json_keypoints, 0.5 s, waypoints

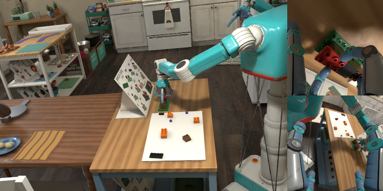R 325 -54 419, -31 82 -48, 94 20 -27, 126, tips 0 -73 123, 72 0 123, 0 72 123, -72 0 123. L 502 441 46, -6 8 -99, -70 -71 -2, 27, tips 0 20 110, 83 0 119, 0 -21 110, -79 0 121. Base. Camera -861 1404 912, 77 -46 -45, -57 -81 -14
{"right": {"points": [362.2, -152.6, 475.8, 255.9, -68.8, 438.1, 393.5, -39.3, 399.0], "thumb": [0.0, -72.6, 123.2], "index": [72.4, 0.0, 123.3], "middle": [0.0, 72.4, 123.3], "ring": [-72.4, 0.0, 123.3]}, "left": {"points": [509.0, 431.6, 165.2, 485.3, 424.7, 45.4, 518.3, 458.1, 46.2], "thumb": [0.0, 19.8, 109.6], "index": [82.6, 0.0, 119.1], "middle": [0.0, -20.5, 109.6], "ring": [-78.6, 0.0, 120.8]}, "base": [0.0, 0.0, 0.000]}

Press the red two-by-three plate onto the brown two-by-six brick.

{"right": {"points": [364.0, -151.9, 475.4, 257.7, -68.1, 437.8, 395.3, -38.6, 398.5]}, "left": {"points": [508.9, 431.2, 163.7, 483.1, 422.8, 44.0, 519.3, 459.5, 44.7], "thumb": [0.0, 22.8, 110.0], "index": [82.5, 0.0, 118.8], "middle": [0.0, -23.4, 110.0], "ring": [-79.4, 0.0, 120.9]}, "base": [0.3, 0.1, 0.000]}
